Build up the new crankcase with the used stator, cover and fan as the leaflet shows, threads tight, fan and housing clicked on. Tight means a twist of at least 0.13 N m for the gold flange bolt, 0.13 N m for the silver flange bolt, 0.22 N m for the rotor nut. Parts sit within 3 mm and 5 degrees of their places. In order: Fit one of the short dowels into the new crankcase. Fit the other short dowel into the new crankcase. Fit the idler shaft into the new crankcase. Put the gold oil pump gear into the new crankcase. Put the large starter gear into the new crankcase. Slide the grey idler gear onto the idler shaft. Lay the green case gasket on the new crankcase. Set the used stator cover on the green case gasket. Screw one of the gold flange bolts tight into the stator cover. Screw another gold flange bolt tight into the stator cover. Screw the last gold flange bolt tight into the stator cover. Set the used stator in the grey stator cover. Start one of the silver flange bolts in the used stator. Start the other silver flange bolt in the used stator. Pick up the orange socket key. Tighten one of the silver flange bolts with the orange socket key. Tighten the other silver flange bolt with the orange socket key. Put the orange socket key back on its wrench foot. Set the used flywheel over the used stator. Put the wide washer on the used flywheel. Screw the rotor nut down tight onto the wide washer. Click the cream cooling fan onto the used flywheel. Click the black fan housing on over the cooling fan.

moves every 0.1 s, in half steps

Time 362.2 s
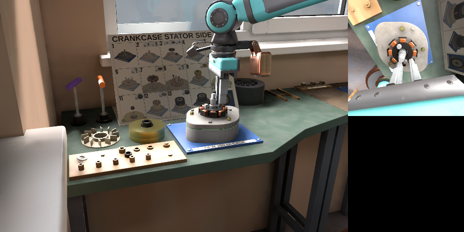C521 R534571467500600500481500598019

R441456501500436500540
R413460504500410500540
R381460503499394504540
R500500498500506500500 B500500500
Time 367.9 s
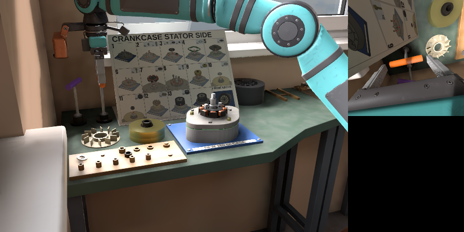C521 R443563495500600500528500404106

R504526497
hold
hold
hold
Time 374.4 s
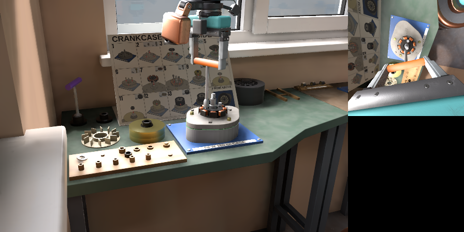C521 R523546464501600499559499419089

R502498500502628500500
R502498500502628500500
R502498500502628500500
R502498500502630500500
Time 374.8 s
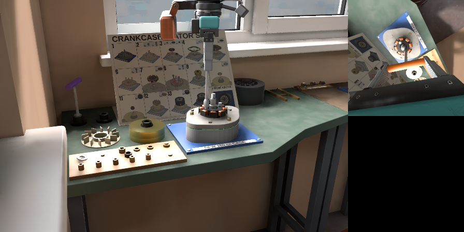C521 R523546464500600498482499402089

R502498500502628500500
R502498500504628499500
R502498500504628499500
R502498500504630497500
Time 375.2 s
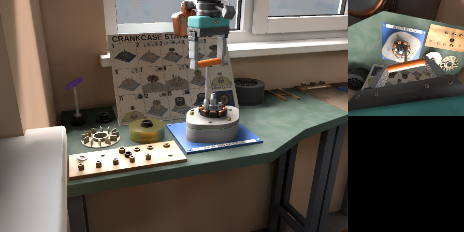C521 R523546464500600499417499444089

R502498500502630498500
R500498500502628498500
R502498500502628498500
R502498500502628498500
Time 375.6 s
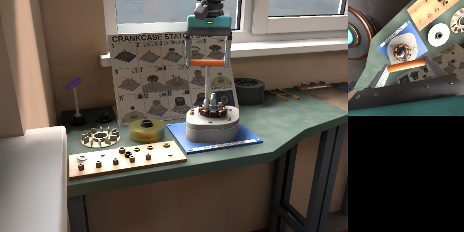C521 R523546464500600499402500522089

R502498500502628498500
R502498500502628498500
R502498500502628498500
R502498500500630498500
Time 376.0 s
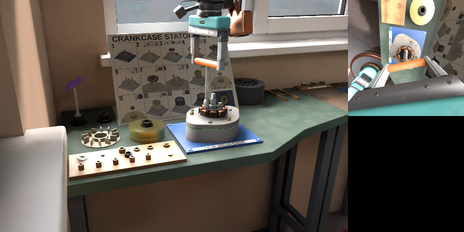C521 R523546464500600499448500585089

R502496500500626498500
R502496500500606498500
R502494500500580498500
R504484499500548500500
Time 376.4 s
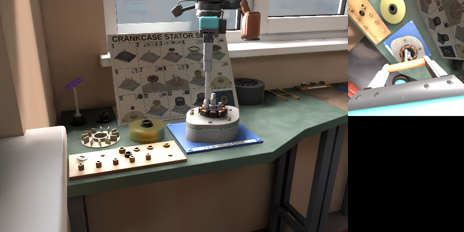C521 R523546464500600499513501599089

R504472499500518500500
R504474497502482500500
R502484498502452500500
R500496498500418500500
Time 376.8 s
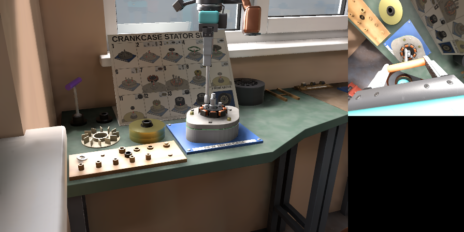C521 R523543464500600500510500599089

R500498500500392500500
R502498500500376500500
R502496498500370502500
R502496498500370502500
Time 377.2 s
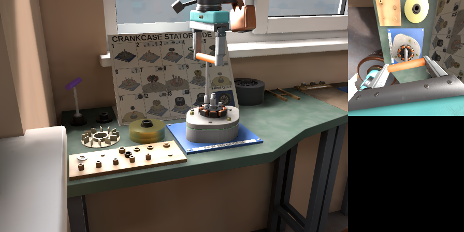C521 R523543464500600499442501581089

R502496498500370502500
R502496498500370500500
R502496498500368500500
R502496498500368502500
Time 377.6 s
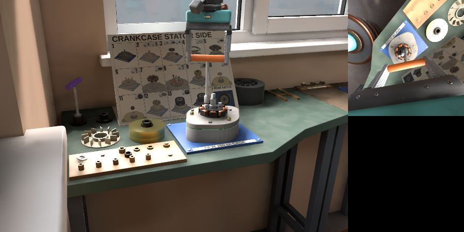C521 R523543464501600499401501513089

R502496500500370502500
R504496499500370502500
R502496500500370502500
R502498498500370502500
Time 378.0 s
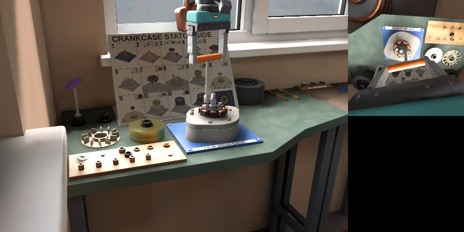C521 R523543464500600500423500437089

R502496498500370502500
R502496498500368500500
R502496498500368500500
R502498500500370500500
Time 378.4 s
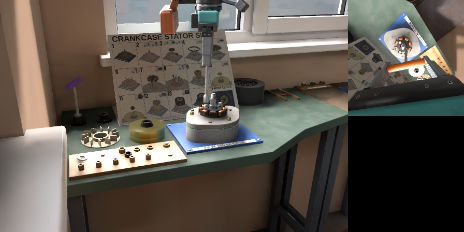C521 R523543464500600500493500400089

R502498500498370500500
R502496500498370500500
R502496498500368500500
R502496498500368500500
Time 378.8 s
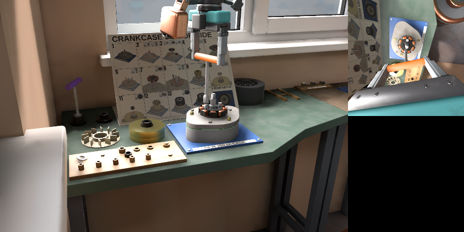C521 R523543464500600500568500427089

R502496498500370500500
R502498500500370500500
R502498500500374500500
R502496498500392500500
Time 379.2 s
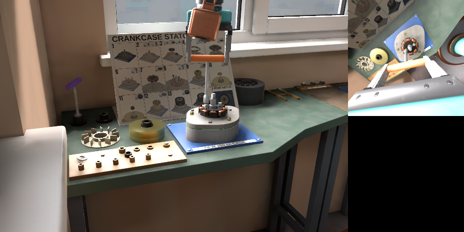C521 R523543464500600500600500499089

R502496498500416500500
R502496498500450500500
hold
hold
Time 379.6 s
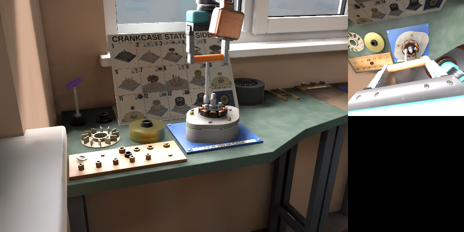C521 R523543464500600500593500537089

hold
R502496500500500500500
hold
R502502498
R502510498
R502516498
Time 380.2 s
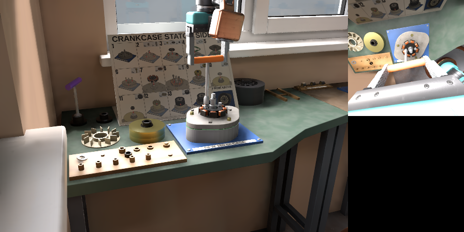C521 R523544464500600500593500537089

R502516498
R502510498
hold
hold
R502498500
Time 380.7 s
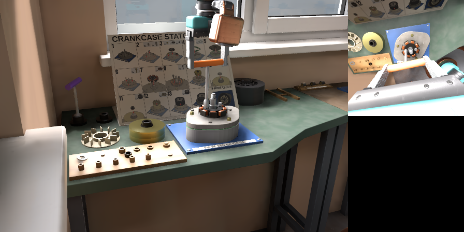C521 R523546464500600500593500537089

hold
R502498500500512500500
R502498498500534500500
R502498498500564500500
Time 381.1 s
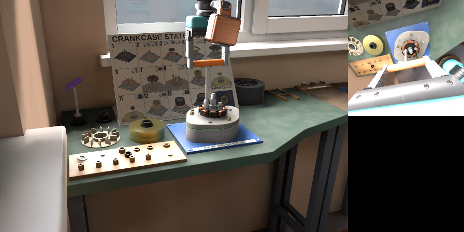C521 R523546464500600500597500525089

R502498498500596500500
R502498498500618500500
R502498498500628500500
R502498500500630500500
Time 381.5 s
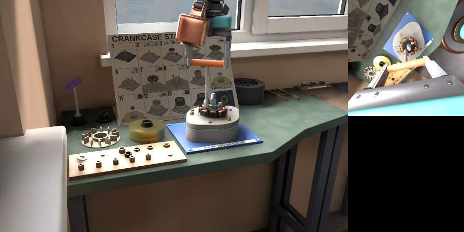C521 R523546464501600500589499455089

R502498500500630502500
R502498500500630502500
R502498498502632500500
R502498498502632500500
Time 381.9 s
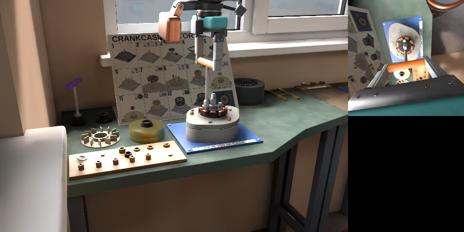C521 R523546464501600499528499404089

R502498498502630500500
R502498500502630500500
R502498500502630500500
R502498500502632500500
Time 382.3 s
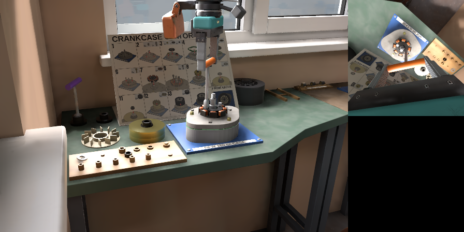C521 R523546464500600499450499414089

R502498500502632500500
R502498500502630500500
R502498500502630498500
R502498500502630498500
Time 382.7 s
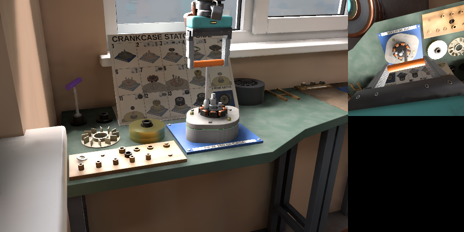C521 R523546464499600499402499478089

R502498500502632498500
R502498500502632498500
R502498500502630498500
R502498500502630498500
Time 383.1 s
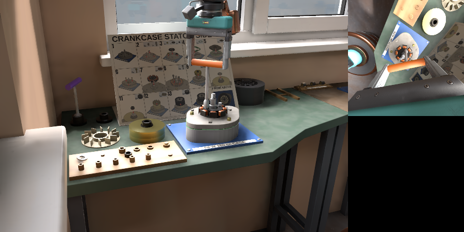C521 R523546464499600499417500556089

R502498500502630498500
R502498500500632498500
R502498500500632498500
R502496500500618498500
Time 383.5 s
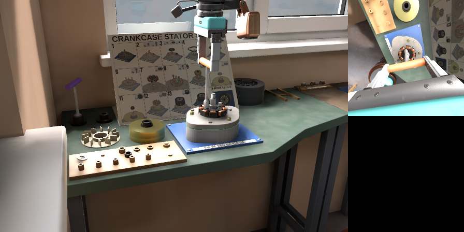C521 R523546464499600500485500599089

R502496500500596498500
R502490500500564498500
R504478499500534498500
R504472497500500500500
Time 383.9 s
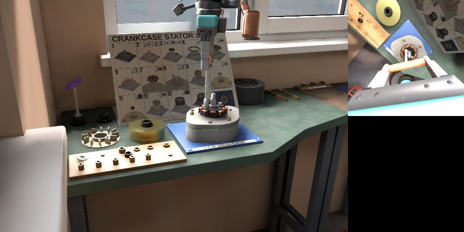C521 R523544464500600499522501598089

R504478497500468500500
R502490498500434500500
R500496500500404500500
R502498500500382502500
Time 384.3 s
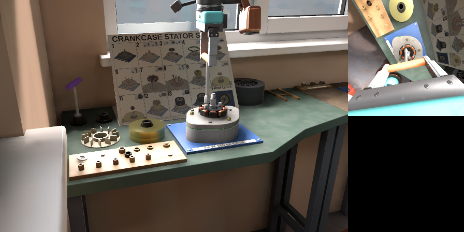C521 R523543464500600499478501598089

R502496498502372502500
R502496498502370502500
R502496498502370500500
R502498498500370500500
